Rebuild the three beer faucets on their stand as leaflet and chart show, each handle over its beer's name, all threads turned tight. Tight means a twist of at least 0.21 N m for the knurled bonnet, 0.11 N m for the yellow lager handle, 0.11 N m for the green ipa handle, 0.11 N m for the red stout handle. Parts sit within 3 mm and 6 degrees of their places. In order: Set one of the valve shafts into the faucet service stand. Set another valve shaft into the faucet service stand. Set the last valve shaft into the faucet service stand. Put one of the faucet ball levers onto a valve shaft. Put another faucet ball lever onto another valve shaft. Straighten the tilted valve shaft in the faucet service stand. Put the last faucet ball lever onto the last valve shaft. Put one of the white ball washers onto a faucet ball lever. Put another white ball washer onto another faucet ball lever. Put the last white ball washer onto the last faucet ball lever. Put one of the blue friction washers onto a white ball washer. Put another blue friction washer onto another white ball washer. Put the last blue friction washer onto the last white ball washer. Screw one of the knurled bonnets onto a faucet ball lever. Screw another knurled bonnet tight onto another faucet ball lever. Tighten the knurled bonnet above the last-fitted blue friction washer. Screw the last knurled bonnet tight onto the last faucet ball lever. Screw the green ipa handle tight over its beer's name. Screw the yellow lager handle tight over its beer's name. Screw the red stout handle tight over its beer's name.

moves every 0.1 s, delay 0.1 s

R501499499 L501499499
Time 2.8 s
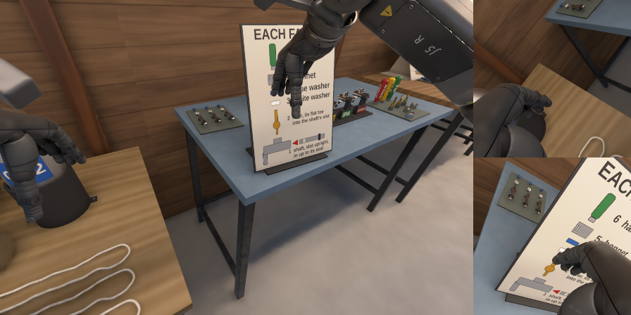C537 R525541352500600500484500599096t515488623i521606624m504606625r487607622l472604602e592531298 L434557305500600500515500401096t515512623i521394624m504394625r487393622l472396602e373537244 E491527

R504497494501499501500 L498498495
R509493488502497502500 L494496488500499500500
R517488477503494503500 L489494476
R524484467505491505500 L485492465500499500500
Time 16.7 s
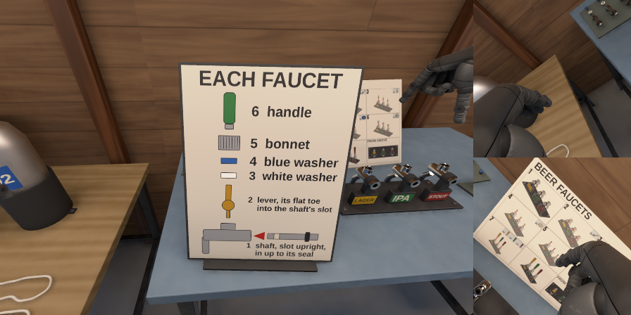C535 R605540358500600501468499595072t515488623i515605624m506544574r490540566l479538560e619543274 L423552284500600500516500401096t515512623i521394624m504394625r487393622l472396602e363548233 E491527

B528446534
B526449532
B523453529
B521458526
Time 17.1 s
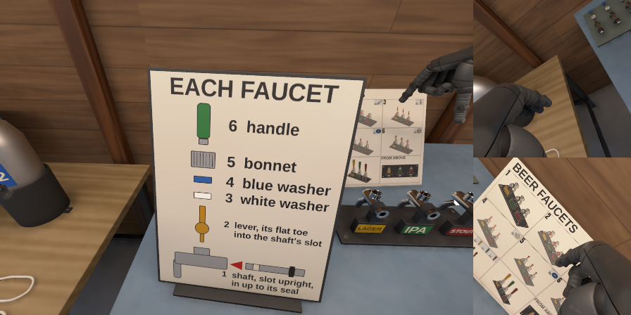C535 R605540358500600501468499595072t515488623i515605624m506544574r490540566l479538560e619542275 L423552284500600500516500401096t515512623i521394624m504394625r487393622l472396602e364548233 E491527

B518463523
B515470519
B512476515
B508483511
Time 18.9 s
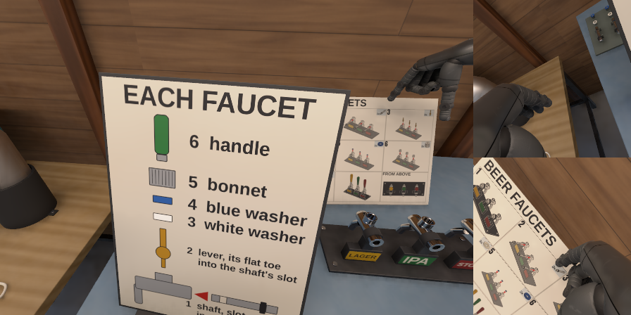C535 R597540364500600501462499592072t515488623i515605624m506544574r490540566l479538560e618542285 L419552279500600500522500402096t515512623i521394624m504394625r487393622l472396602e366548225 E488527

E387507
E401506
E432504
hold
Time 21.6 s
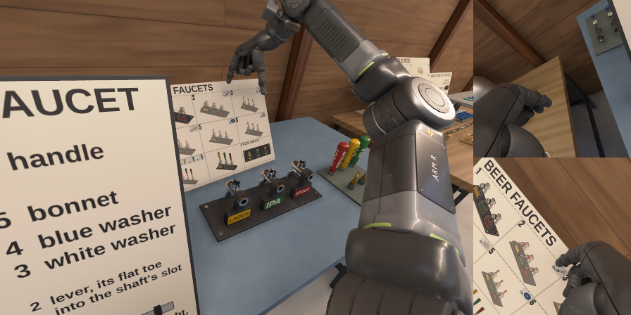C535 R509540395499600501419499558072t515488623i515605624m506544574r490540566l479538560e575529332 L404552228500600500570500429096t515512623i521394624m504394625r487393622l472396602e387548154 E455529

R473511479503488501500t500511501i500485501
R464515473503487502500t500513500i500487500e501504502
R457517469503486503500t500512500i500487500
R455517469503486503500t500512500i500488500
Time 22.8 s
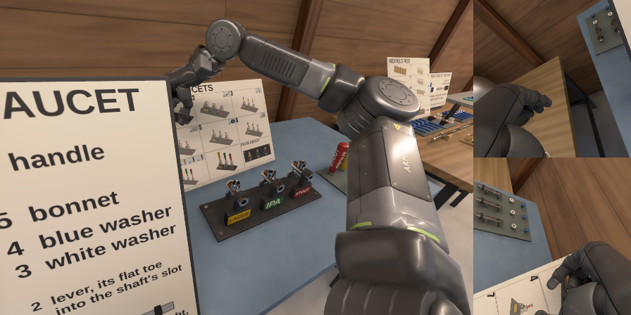C535 R462558366489599510401488510014t515525624i516565625m506544574r490540566l478539560e563530337 L404552228500600500570500429096t515512623i521394624m504394625r487393622l472396602e387548154 E455529

R452516474504487502500t501517496i502487496m500500498r500500499l501500499e464498506
R453516475504487502500t500501500i500502500m500500499r499500500l501500501e462499505
R453518476503488502500t500504499i500497499l501500500
R453519477503488502500t499493502i498510502m500500501r500500501l500500501
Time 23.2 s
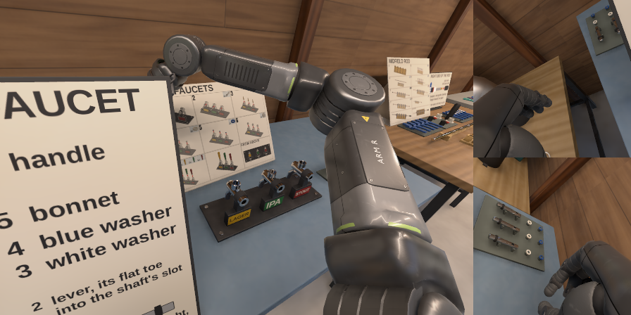C535 R443565356486598513401487492000t516535622i517556623m506544573r490540565l479539559e549530339 L404553228500600500570500429096t515512623i521394624m504394625r487393622l472396602e387548154 E455529

R453521478503488501500i499506502m500500501
R454522479503488501500t500496501e456508499
R454525480504488501500
R457529482504488502500
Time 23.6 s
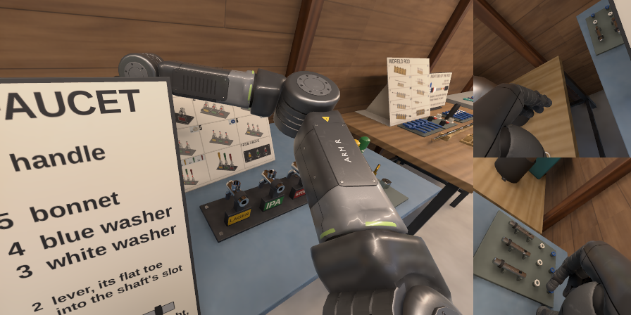C535 R424574347482597514404486474011t515529624i515566626m506544574r490540566l479539560e532533340 L404553228500600500570500429096t515512623i521394624m504394625r487393622l472396602e388548154 E455529

R461534484503489502500
R467538487502490501500
R477537492502492501500e474525497
R488532495502494501500e485518498
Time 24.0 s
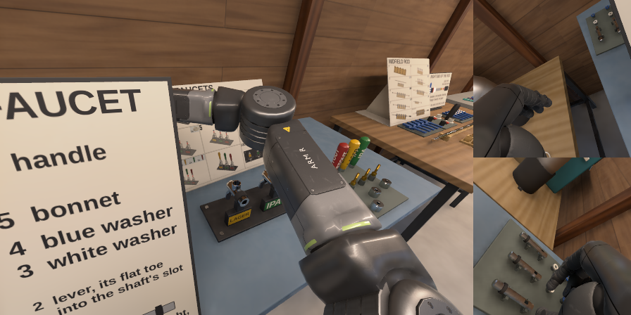C535 R407587340479597515410487460012t515528624i515566626m506544574r490540566l479539560e516541339 L404553228500600500570500429096t515512623i521394624m504394625r487393622l472396602e388548154 E455529

R497519498
hold
R502500500
hold
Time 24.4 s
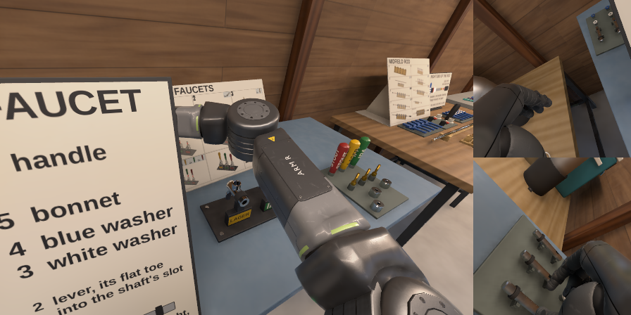C535 R404596339478596516412487454012t515528624i515566626m506544574r490540566l479539560e512546338 L404553228500600500570500429096t515512623i521394624m504394625r487393622l472396602e388548154 E455529

hold
hold
R501498500
R502498501
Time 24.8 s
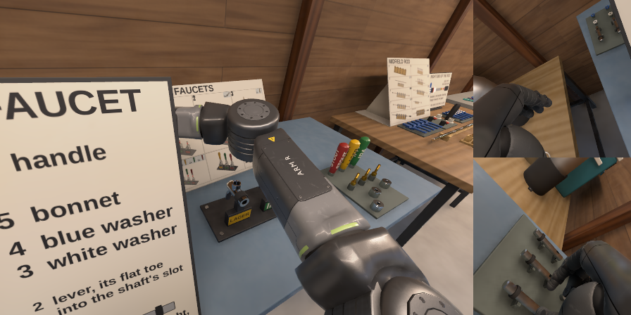C535 R404596339478596516412487455012t515528624i515566626m506544574r490540566l479539560e512546338 L404553228500600500570500429096t515512623i521394624m504394625r487393622l472396602e388548154 E455529

hold
hold
hold
R503504500
R505510500
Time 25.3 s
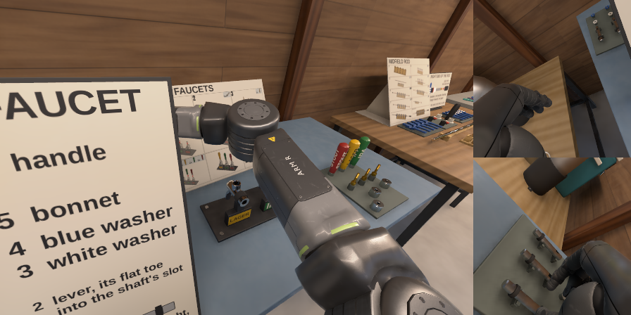C535 R404596339477596516412487455012t515528624i515566626m506544574r490540566l479539560e512546338 L404553228500600500570500429096t515512623i521394624m504394625r487393622l472396602e388548154 E455529

R505514500
R503514500
R501512500
R501510499
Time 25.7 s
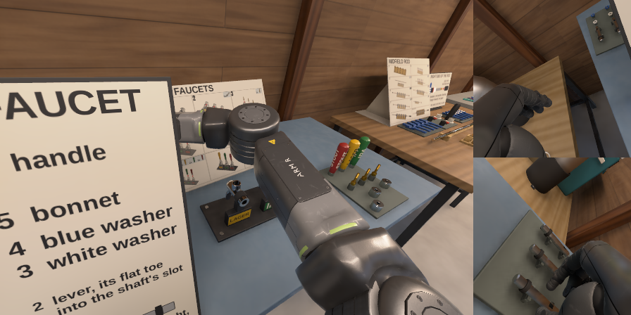C535 R405601339478596516412487455012t515528624i515566626m506544574r490540566l479539560e513549339 L404553228500600500570500429096t515512623i521394624m504394625r487393622l472396602e388548154 E455529

R501506499
hold
hold
Rt500502501i500496500
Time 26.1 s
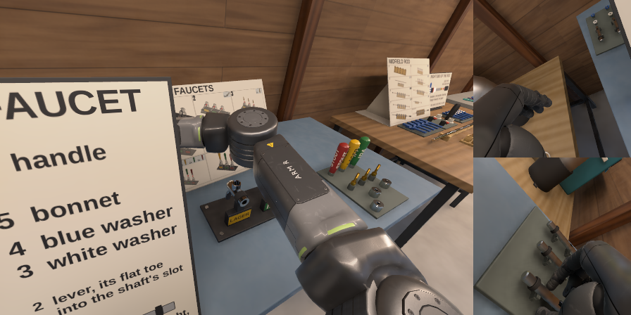C535 R405604339478596516412487455012t515528624i515566626m506544574r490540566l479539560e513551339 L404553228500600500570500429096t515512623i521394624m504394625r487393622l472396602e388548154 E455529

Rt500504501i500494500
Rt500505500i501493500
Rt500506500
Rt500506499i500499499
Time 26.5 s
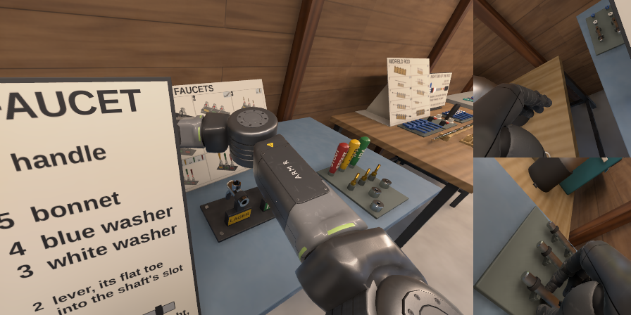C535 R405604339477596516412487455005t515532625i516562626m506544574r490540566l479539560e513550339 L404553228500600500570500429096t515512623i521394624m504394625r487393622l472396602e388548154 E455529

Rt500505500
Rt500505500
Rt500500499i500497499
Rt500505498i501491498m500500499r500500499l500500499
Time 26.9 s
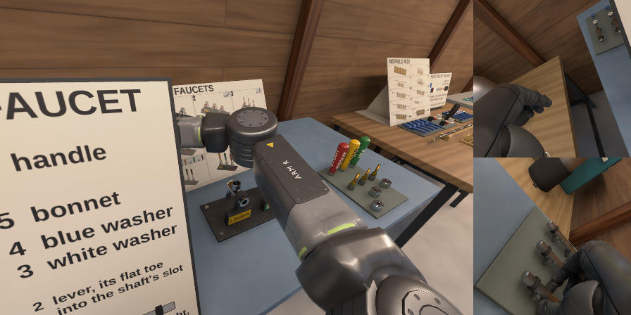C535 R405604339478596516412487455001t515537625i515562626m506544574r490540566l479539560e513550339 L404553228500600500570500429096t515512623i521394624m504394625r487393622l472396602e388548154 E455529

Rt500510496i502486496m500500497r500500497l500500497
Rt501513496i503484495l501500497
Rm500500497r500500497
Rm500500497r500500497l501501498
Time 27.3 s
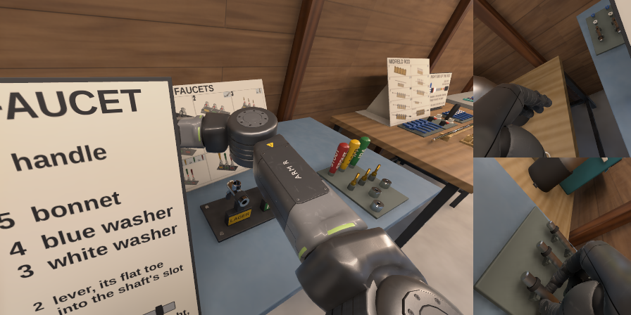C535 R405604339478596516412487455000t515538624i516560626m506544572r490540564l479539557e513550339 L404553228500600500570500429096t515512623i521394624m504394625r487393622l472396602e388548154 E455529

Rm500500497l501500498
Rm500500497r500500497l500500498
Rm500500497l500500498
R502494500m500500497r500501497l500500498
R502486500
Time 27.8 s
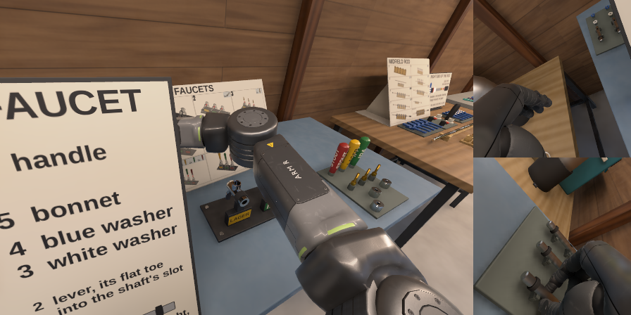C535 R405604339477596516412487455000t515538624i516560626m506544567r490540560l479540554e513550339 L404553228500600500570500429096t515512623i521394624m504394625r487393622l472396602e388548154 E455529

R506475500500499500500m500500497r500501498l500501498
R512467499500497499500e509484501
R525466497501493498500t501513495m500501498r500501498e518484504
R540471495501489496500e530485506
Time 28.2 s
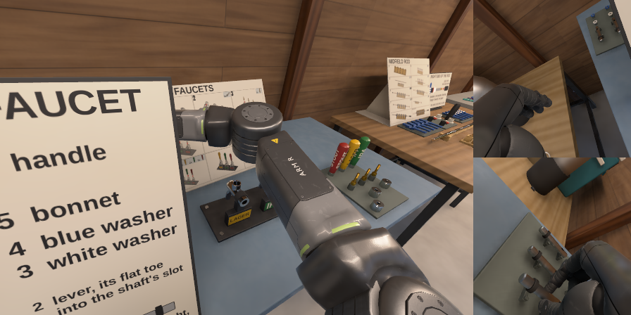C535 R407596339478596516412487453000t515538624i516560626m507544564r490541557l478541552e515547339 L404552228500600500570500429096t515512623i521394624m504394625r487393622l472396602e388548154 E455529

R551479495501487495500r499501499l500501499
R556485494500487495500
R557490493500488495500
R557491493501489496500e544497504
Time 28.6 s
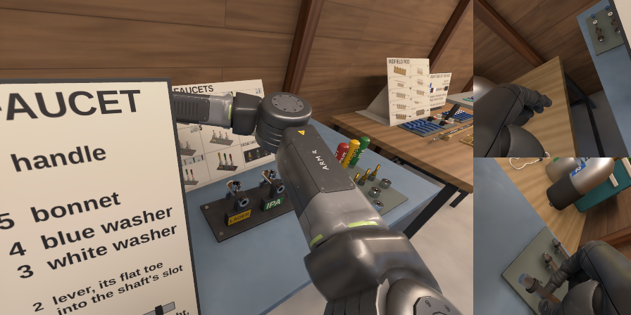C535 R424588337481597514420493440000t515538624i516560626m507545563r490542556l478542551e528543342 L404553228500600500570500429096t515512623i521394624m504394625r487393622l472396602e388548154 E455529

R558492492501491496500
R558493491500493496500
R558493489500495497500
R557494488500496497500
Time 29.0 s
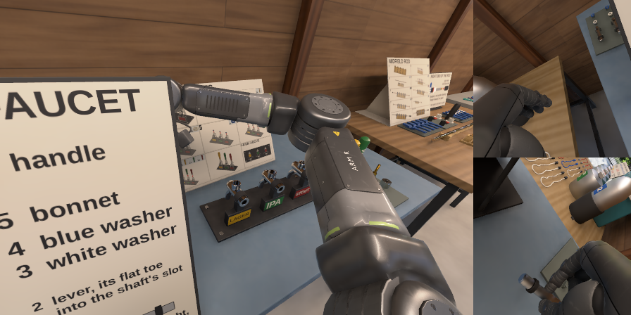C535 R447584334484598513428497431000t515538624i516560626m507545563r490542556l478542551e547542343 L404553228500600500570500429096t515512623i521394624m504394625r487393622l472396602e388548154 E455529

R557495487e551505492
R556496487500500498500e551506487
R557496485500502499500t502513495r500501500
R556498484500503499500
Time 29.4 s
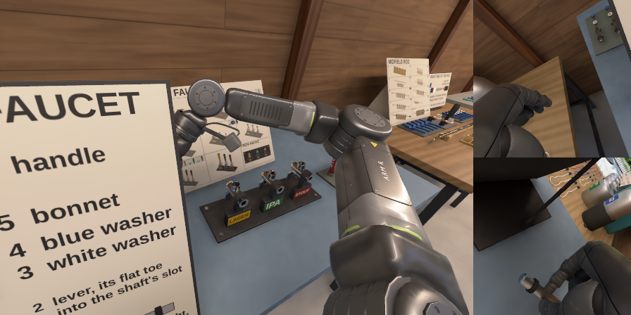C535 R468583330485598513430499428000t515538624i516560626m507545563r490542556l478542551e566545340 L403553229500600500570500429096t515512623i521394624m504394625r487393622l472396602e387548154 E455529

R556499483499505499500
R556500482499506499500
R555502482499507500500
R554504481499508501500e549531459
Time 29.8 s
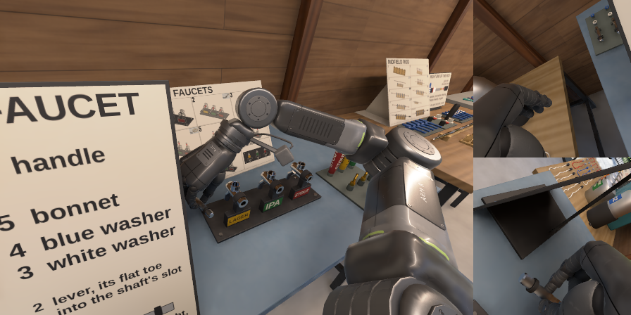C535 R490583324487598514426500433000t516538624i516560626m507545563r490543556l478542551e587552331 L403553229500600500570500429096t515512623i521394624m504394625r487393622l472396602e387548154 E455529

R554507482499509501500e547536453
R554510483499510500500e543541448
R543510493499509500500
R525510507499507500500
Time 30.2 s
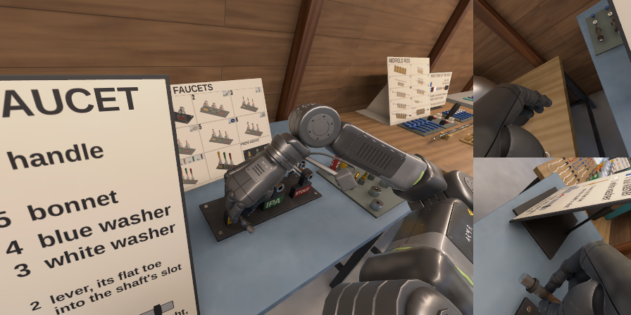C535 R512585317486598515419498442000t516538624i516560626m507545563r490543556l478542551e607565313 L404552228500600500570500429096t515512623i521394624m504394625r487393622l472396602e387548154 E455529

R509508514
hold
R499501504
hold
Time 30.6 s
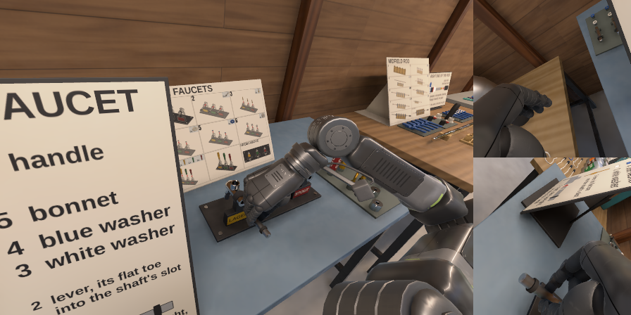C535 R519588320487598515415497447000t516538624i516560626m507545563r490543556l478542551e611570306 L403553228500600500570500429096t515512623i521394624m504394625r487393622l472396602e387548154 E455529

Rt503513496
hold
hold
R498499500
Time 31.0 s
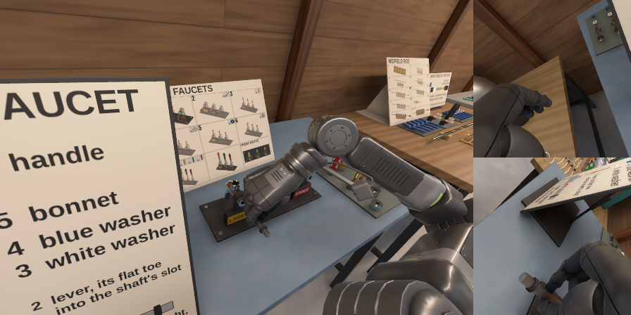C535 R519588320487598515415497447000t516537624i517559625m507545563r490543556l478542551e611570306 L403553228500600500570500429096t515512623i521394624m504394625r487393622l472396602e387548154 E455529

R497499500500501500500
hold
hold
hold
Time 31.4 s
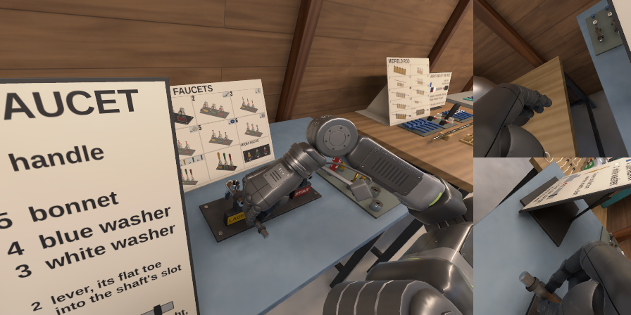C535 R518588320487598515415497448000t517537624i517559625m507545563r490543556l478542551e611569306 L403553228500600500570500429096t515512623i521394624m504394625r487393622l472396602e387548154 E455529

R501499500498500503500
R501499501497500507500
R502499502495500511500
R502498503495500513500
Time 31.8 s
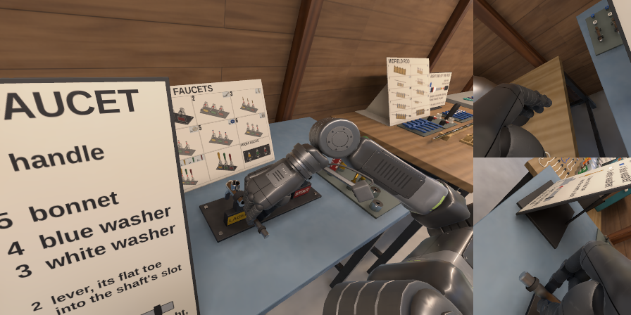C535 R518588320482597513415491448000t517537624i517559625m507545563r490543556l478542551e612571304 L403553228500600500570500429096t515512623i521394624m504394625r487393622l472396602e387548154 E455529

R502498504495500512500
R501499505495500510500
R499499505496500507500
R497499506498500505500
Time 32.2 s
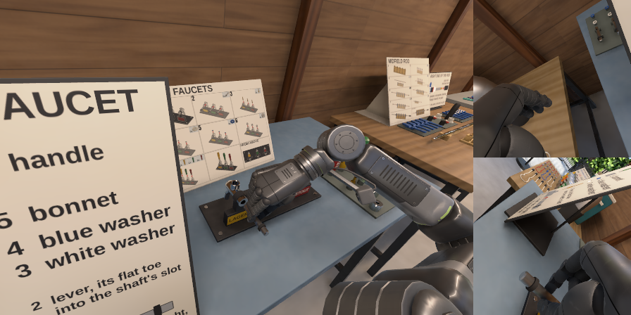C535 R518588322467594506418474449000t517537624i517559625m507545563r490543556l478542551e614575298 L403552228500600500570500429096t515512623i521394624m504394625r487393622l472396602e387548154 E455529

R496499506
R495500507e496501507
R495499507
R495499508
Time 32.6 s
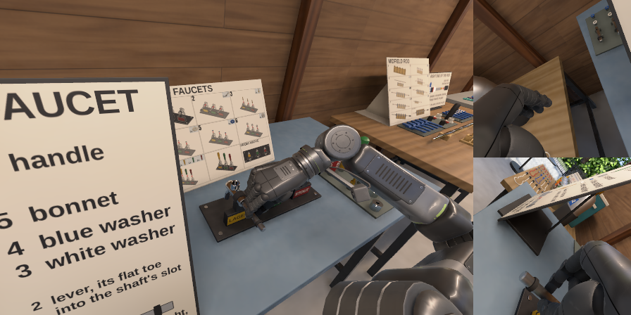C535 R517588324464593505419471449000t517537624i517559625m507545563r490543556l478542551e614576299 L403553228500600500570500429096t515512623i521394624m504394625r487393622l472396602e387548154 E455529

hold
hold
hold
R497499503
